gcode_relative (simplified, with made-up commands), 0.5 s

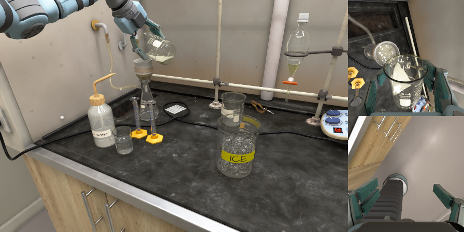R 553 -211 206, 0 0 -100, 0 -100 0, 120. L 358 769 276, 46 42 -78, 68 40 62, 78. Camera 318 -11 400, 12 88 -46, 99 -16 -5

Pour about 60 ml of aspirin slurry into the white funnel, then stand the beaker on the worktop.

T1 G91 G1 X0.0 Y0.0 Z0.0 A0.0 B0.0 C0.0 S120.0
T2 G91 G1 X9.5 Y-5.5 Z-1.4 A13.3 B12.6 C1.5 S65.7
